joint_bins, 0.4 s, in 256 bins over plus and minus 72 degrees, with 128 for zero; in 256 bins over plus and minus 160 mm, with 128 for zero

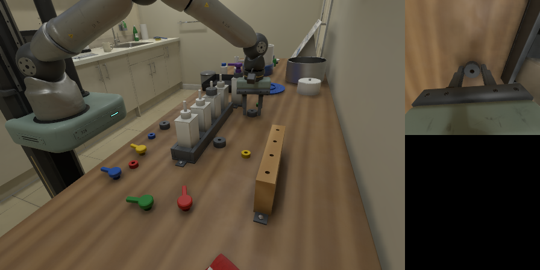R joints -17 58 20 70 -20 55 -60, 613 303 15, 0 0 -100, -99 -17 0, 40. Torso joints 492. Base. Camera 730 -422 330, -35 80 -49, 93 37 -7

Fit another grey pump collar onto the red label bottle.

128 128 128 128 128 128 128 73 128 128 128 128
